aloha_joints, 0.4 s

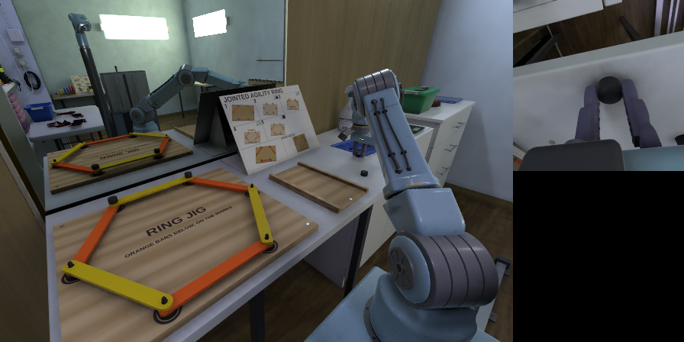R joints 38 52 -25 64 -2 80 5, 478 -494 17, 0 0 -100, -100 0 0, 22. Torso joints 413. Base. Camera 25 400 399, 70 -56 -44, -63 -77 -3
[0.667, 0.907, -0.428, 1.117, -0.039, 1.405, 0.088, 0.30, 0.413, 0.000, 0.000, 0.000]

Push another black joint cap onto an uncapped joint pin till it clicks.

[0.650, 0.845, -0.440, 1.124, -0.080, 1.470, 0.077, 0.00, 0.413, 0.000, 0.000, 0.000]
